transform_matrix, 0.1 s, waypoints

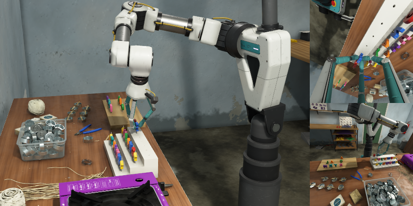R 478 -130 103, -3 -36 -93, 99 -11 1, 9, tips 0 -17 199, 7 4 199, -6 5 199. Base. Camera 894 1190 647, -33 -89 -31, -94 35 0
matrix: 0.111 0.993 -0.029 0.478 0.926 -0.114 -0.360 -0.130 -0.360 0.014 -0.933 0.103; gripper: 0.009; thumb: 0.000 -0.017 0.199; index: 0.007 0.004 0.199; middle: -0.006 0.005 0.199
base: 0.000 0.000 0.000

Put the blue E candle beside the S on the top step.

matrix: 0.111 0.993 -0.029 0.478 0.926 -0.114 -0.360 -0.130 -0.360 0.014 -0.933 0.104; gripper: 0.027; thumb: 0.000 -0.024 0.199; index: 0.017 0.010 0.199; middle: -0.017 0.010 0.199
base: 0.000 0.001 0.000
